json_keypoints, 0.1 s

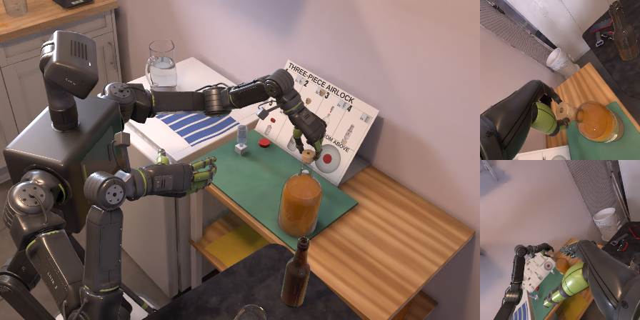R 366 -59 495, -7 95 -32, 100 7 -1, 96, tips 15 -12 123, 21 106 124, 4 106 125, -13 107 122, -28 104 102. L 606 283 307, 14 10 -98, -91 41 -9, 18, tips 16 -23 124, 16 -69 125, 6 -45 62, -10 -43 56, -22 -42 51. Base. Camera 695 -887 1266, -18 73 -66, 96 29 5
{"right": {"points": [374.5, -172.3, 533.4, 308.5, -62.8, 496.0, 424.2, -54.8, 494.9], "thumb": [15.0, -12.0, 123.1], "index": [21.1, 105.6, 124.2], "middle": [3.9, 106.2, 125.3], "ring": [-12.5, 106.7, 121.6], "little": [-28.2, 104.4, 102.2]}, "left": {"points": [589.0, 270.6, 425.4, 588.8, 290.8, 305.5, 623.8, 275.1, 309.0], "thumb": [15.9, -23.4, 124.3], "index": [16.0, -69.1, 125.3], "middle": [6.3, -44.7, 62.4], "ring": [-10.5, -43.2, 55.6], "little": [-21.9, -42.0, 50.7]}, "base": [0.0, 0.0, 0.000]}

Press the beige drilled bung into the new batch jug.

{"right": {"points": [374.3, -172.0, 533.4, 308.3, -62.5, 496.0, 424.0, -54.5, 494.9]}, "left": {"points": [589.1, 270.8, 423.3, 595.8, 287.9, 304.1, 617.0, 278.4, 306.2], "thumb": [17.7, -48.6, 117.1], "index": [18.5, -44.0, 117.2], "middle": [6.3, -45.0, 63.3], "ring": [-10.8, -43.6, 55.3], "little": [-21.4, -41.9, 50.7]}}
